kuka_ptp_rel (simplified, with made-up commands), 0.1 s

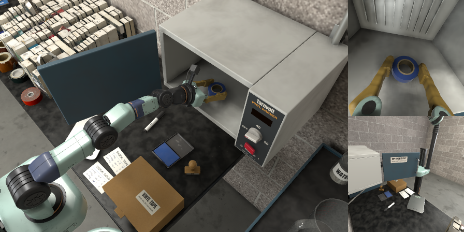R joints 5 73 29 -30 12 -148, 683 -78 1067, 91 -19 -38, -20 -98 0, 57. Torso joints 768. Camera 143 -479 1795, 39 46 -80, 73 -69 -3

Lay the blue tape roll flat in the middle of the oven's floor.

PTP_REL {A1 0.06, A2 1.13, A3 -1.74, A4 1.77, A5 0.31, A6 -1.87}
GRIP(78.4)
